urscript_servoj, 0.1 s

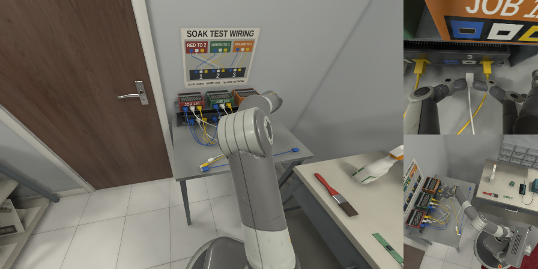R joints -45 38 -59 90 56 54 11, 808 132 48, 59 24 -77, 42 -91 4, 10, tips 0 -19 157, 30 126 155, 0 14 160, -30 122 159. Torso joints 500. Base. Head 17 41. Camera 37 207 558, 71 20 -67, 28 -96 1
servoj([-0.7796, 0.6574, -1.0224, 1.5693, 0.9858, 0.9342, 0.1839])
rq_move(239)
set_thumb([0.000, -0.019, 0.157])
set_index([0.030, 0.126, 0.155])
set_middle([0.000, 0.014, 0.160])
set_ring([-0.030, 0.122, 0.159])
set_torso([0.500])
set_base([0.000, 0.000, 0.0000])
set_head([0.2887, 0.7211])

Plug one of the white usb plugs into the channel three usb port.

servoj([-0.7789, 0.6587, -1.0220, 1.5672, 0.9866, 0.9341, 0.1863])
rq_move(255)
set_thumb([0.000, -0.001, 0.146])
set_middle([0.000, -0.016, 0.140])
set_ring([-0.030, 0.122, 0.160])
